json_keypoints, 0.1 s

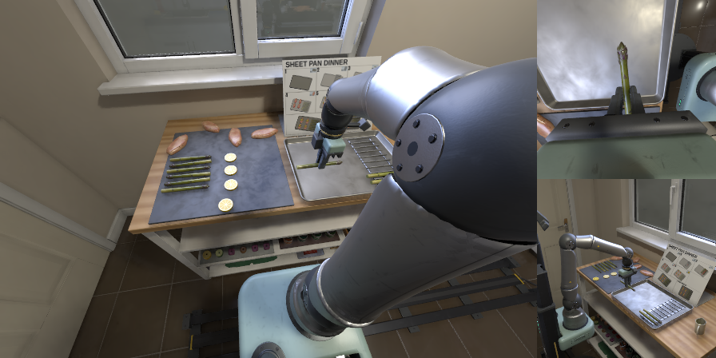R 396 -94 91, 0 1 -100, -100 -1 0, 13. Base. Head -8 51. Camera 8 139 518, 63 -9 -77, -15 -99 0
{"arm": {"points": [395.8, -94.7, 211.5, 412.1, -93.5, 91.5, 379.6, -93.9, 91.5]}, "base": [0.0, 0.0, 0.000], "head": [-0.147, 0.885]}

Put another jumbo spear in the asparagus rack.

{"arm": {"points": [396.7, -147.7, 212.5, 411.7, -147.2, 92.5, 382.3, -147.6, 92.5]}}
